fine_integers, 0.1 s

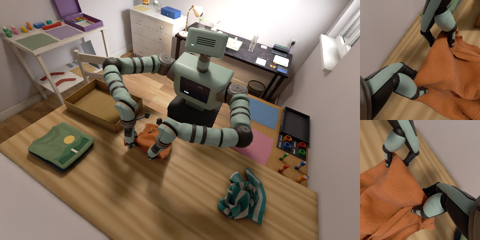R 539 -90 90, -36 0 -93, 89 32 -34, 5, tips 13 30 105, 22 46 104, 3 50 104. L 539 30 89, -36 0 -93, -89 31 34, 3, tips 13 -30 104, 19 -45 105, 5 -45 105. Base. Camera 873 245 794, -62 -24 -75, -49 86 12
53931,-9010,8958,-16521,-22966,3032,521,1313,3035,10461,2197,4634,10376,313,4998,10427,53867,3031,8885,16641,-22869,-3118,272,1253,-2972,10425,1857,-4473,10487,547,-4536,10469,0,0,0

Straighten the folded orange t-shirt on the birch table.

56183,-8969,6600,-16444,-22834,3249,0,1660,5995,8987,1662,3296,9717,434,4113,10042,56123,3073,6529,16558,-22743,-3293,48,1612,-5858,9013,1574,-2667,9569,437,-3627,9993,-6,-1,0
